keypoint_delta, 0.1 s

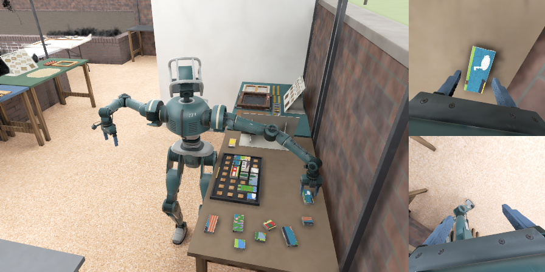R -621 940 1564, 1 100 1, -73 0 68, 110. L 597 1121 1247, -1 100 -1, 99 1 -13, 70. Base. Camera 1983, -1 50 86, 100 1 0

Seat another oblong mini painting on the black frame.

R500500500 L501517501500500500500500500
